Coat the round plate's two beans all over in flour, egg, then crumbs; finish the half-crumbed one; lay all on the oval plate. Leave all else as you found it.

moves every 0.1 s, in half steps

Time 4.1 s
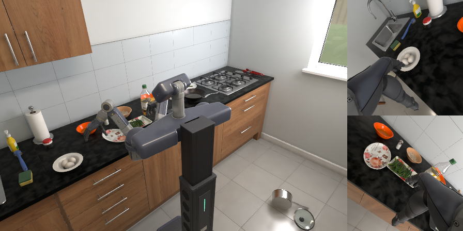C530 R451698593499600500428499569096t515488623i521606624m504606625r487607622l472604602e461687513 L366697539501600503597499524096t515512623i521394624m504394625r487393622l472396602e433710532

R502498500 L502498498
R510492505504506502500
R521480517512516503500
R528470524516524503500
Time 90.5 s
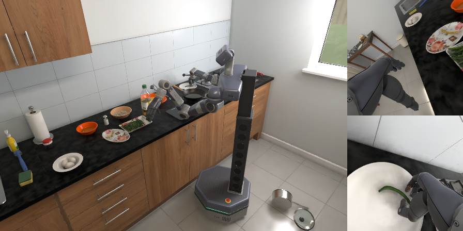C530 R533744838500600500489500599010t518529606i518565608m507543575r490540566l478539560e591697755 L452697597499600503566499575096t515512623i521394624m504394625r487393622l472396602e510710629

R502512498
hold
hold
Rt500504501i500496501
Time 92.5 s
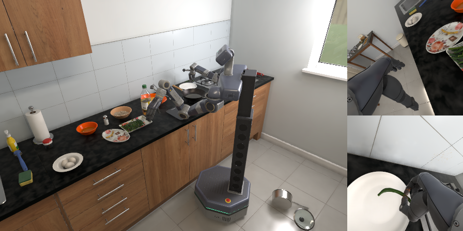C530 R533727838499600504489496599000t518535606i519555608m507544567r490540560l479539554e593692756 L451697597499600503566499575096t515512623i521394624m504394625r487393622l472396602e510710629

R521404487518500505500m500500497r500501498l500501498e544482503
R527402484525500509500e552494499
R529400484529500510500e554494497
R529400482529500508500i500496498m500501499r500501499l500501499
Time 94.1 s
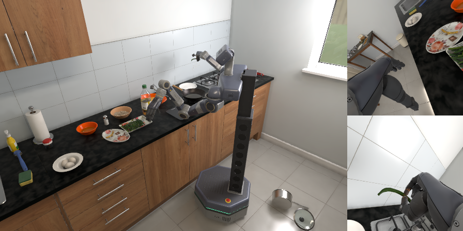C530 R550665832482579559495440580000t518536606i519555608m507545564r490542558l478541552e620685753 L452697597499600503566499575096t515512623i521394624m504394625r487393622l472396602e510710629

hold
B502503501
B505508504
B509514507
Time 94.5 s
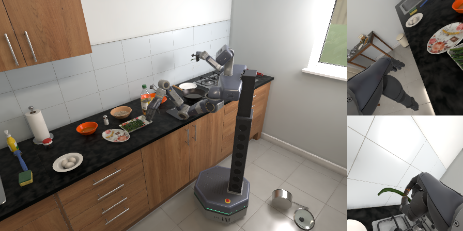C530 R547665830482579558495440580000t518536606i519555608m507545564r490542558l478541552e618685752 L450697595499600502566499575096t515512623i521394624m504394625r487393622l472396602e508710628

R494494492502500500500 B513519509
B516525512
B519530514
B522535517
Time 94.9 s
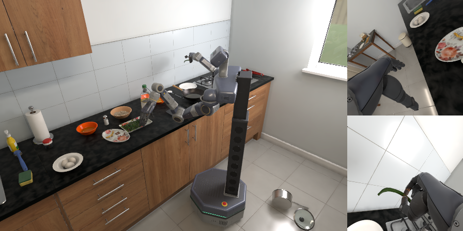C530 R527665819479579558492439579000t518536606i519555608m507545564r490542558l478541552e604685746 L440697581499600503563499578096t515512623i521394624m504394625r487393622l472396602e498710617

R504498496 B525539519
B527544521
B530548522
B532551524
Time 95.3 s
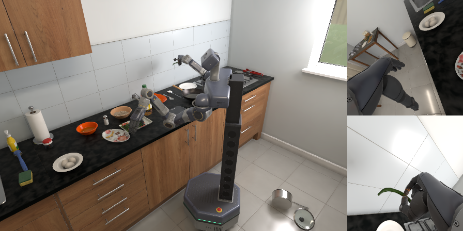C530 R497665800476579557487439578000t518536606i519555608m507545564r490542558l478541552e579685732 L425697556499600502557499582096t515512623i521394624m504394625r487393622l472396602e482710597

B534553526
B535556527
B536558528
B537560529
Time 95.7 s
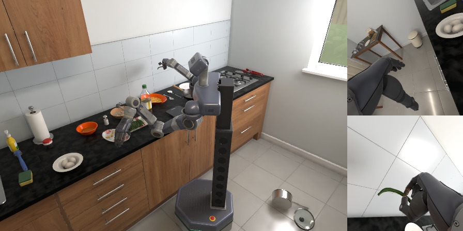C530 R459665772471579554480439577000t518536606i519555608m507545564r490542558l478541552e548685712 L409697524498600502550499586096t515512623i521394624m504394625r487393622l472396602e462710570

B537561529
B537561529
B538561529
B538560529
